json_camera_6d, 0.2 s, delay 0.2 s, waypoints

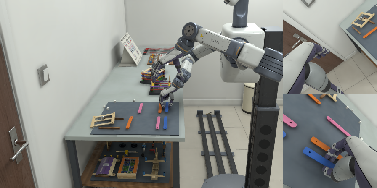R 159 76 1783, 6 93 36, -99 2 11, 15, tips 15 32 124, 23 62 126, 7 62 125, -10 41 63, -21 39 57. L 117 -70 1233, 6 93 37, 98 2 -20, 96, tips 15 12 123, 21 -106 124, 4 -106 125, -13 -107 122, -28 -104 102. Base. Camera 761, -6 -93 -37
{"right": {"position": [0.159, 0.076, 1.783], "rotation": [-0.092, 0.366, -0.926, -0.994, 0.018, 0.106], "gripper": 0.015, "thumb": [0.015, 0.032, 0.124], "index": [0.023, 0.062, 0.126], "middle": [0.007, 0.062, 0.125], "ring": [-0.010, 0.041, 0.063], "little": [-0.021, 0.039, 0.057]}, "left": {"position": [0.117, -0.070, 1.233], "rotation": [0.196, -0.371, 0.908, 0.979, 0.021, -0.203], "gripper": 0.096, "thumb": [0.015, 0.012, 0.123], "index": [0.021, -0.106, 0.124], "middle": [0.004, -0.106, 0.125], "ring": [-0.013, -0.107, 0.122], "little": [-0.028, -0.104, 0.102]}, "base": [0.000, 0.000, 0.000]}

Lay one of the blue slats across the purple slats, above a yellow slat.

{"right": {"position": [0.156, 0.005, 1.799], "rotation": [-0.081, 0.367, -0.927, -0.995, 0.021, 0.095], "gripper": 0.001, "thumb": [0.015, 0.035, 0.124], "index": [0.024, 0.060, 0.126], "middle": [0.007, 0.061, 0.125], "ring": [-0.010, 0.041, 0.063], "little": [-0.021, 0.039, 0.057]}, "left": {"position": [0.117, -0.069, 1.233], "rotation": [0.196, -0.371, 0.908, 0.979, 0.021, -0.203], "gripper": 0.096, "thumb": [0.015, 0.012, 0.123], "index": [0.021, -0.106, 0.124], "middle": [0.004, -0.106, 0.125], "ring": [-0.013, -0.107, 0.122], "little": [-0.028, -0.104, 0.102]}, "base": [0.000, 0.000, 0.000]}
